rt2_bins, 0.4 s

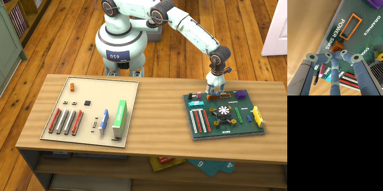R 423 549 53, 1 1 -100, 99 16 1, 0, tips 0 -6 143, 5 3 143, -5 3 143. Base. Camera 1472 325 1176, -67 -9 -74, -9 100 -4

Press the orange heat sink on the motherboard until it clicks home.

0 128 127 135 128 128 128 219 128 128 128 127 128 127 129 128 127 128 128 128
